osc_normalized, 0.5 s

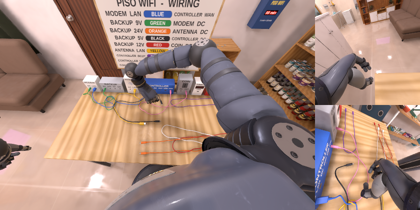R 516 -173 102, 21 3 -98, -83 -53 -19, 20, tips 17 22 107, 17 71 108, 7 43 74, -10 40 66, -21 39 59. L 444 419 174, 35 -4 -93, -11 -99 0, 22, tips 14 -28 124, 23 -65 125, 7 -66 125, -10 -40 66, -22 -39 59. Base. Head -26 54. Camera 116 -32 624, 52 -25 -81, -44 -90 0

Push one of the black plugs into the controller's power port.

[0.033, -0.089, -0.028, -0.023, 0.012, -0.558, 0.74, 0.001, 0.017, -0.003, 0.002, -0.023, -0.001, -0.006, 0.000, 0.004, -0.006, 0.000, -0.001, -0.001, 0.000, 0.011, 0.000, 0.000, 0.000, 0.000, 0.000, 0.000, 0.53, 0.000, 0.000, 0.000, 0.000, 0.000, 0.000, 0.000, 0.000, 0.000, 0.000, 0.000, 0.000, 0.000, 0.000, 0.000, 0.000, 0.000, 0.000, 0.000, 0.000]
